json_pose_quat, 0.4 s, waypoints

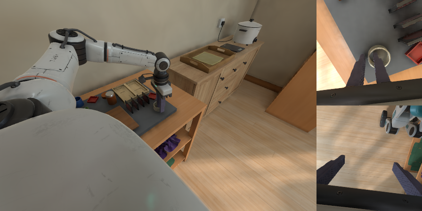R 250 -351 302, 0 0 -100, 0 100 0, 128. L 449 417 50, 0 0 -100, 26 97 0, 21. Base. Head 49 44. Camera 124 62 532, 47 54 -69, 75 -66 0
{"right": {"position": [0.250, -0.351, 0.302], "rotation": [0.000, 0.001, 1.000, 0.000], "gripper": 0.128}, "left": {"position": [0.449, 0.417, 0.050], "rotation": [0.001, 0.132, 0.991, -0.002], "gripper": 0.021}, "base": [0.000, 0.000, 0.000], "head": [0.855, 0.766]}

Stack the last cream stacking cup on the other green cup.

{"left": {"gripper": 0.000}}
